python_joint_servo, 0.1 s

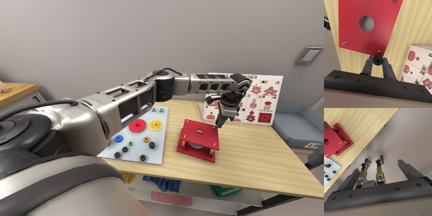R joints 116 48 -93 115 -67 97 -112, 365 -172 330, 0 0 -100, 0 -100 0, 110. L joints 84 10 -89 54 -95 87 157, 565 65 143, 1 0 -100, 92 39 0, 26. Torso joints 467. Base. Head 39 39. Camera 107 54 532, 60 49 -63, 63 -78 0
right.servo_j([2.028, 0.838, -1.627, 2.012, -1.171, 1.695, -1.951])
right.gripper.move(0.110)
left.servo_j([1.463, 0.170, -1.546, 0.948, -1.665, 1.510, 2.746])
left.gripper.move(0.026)
torso.move(0.467)
base.move(0.000, 0.000, 0.000)
head.move(0.678, 0.682)

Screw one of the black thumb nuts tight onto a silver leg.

right.servo_j([2.028, 0.837, -1.627, 2.012, -1.171, 1.695, -1.950])
left.servo_j([1.455, 0.202, -1.548, 0.988, -1.669, 1.504, 2.795])
left.gripper.move(0.015)
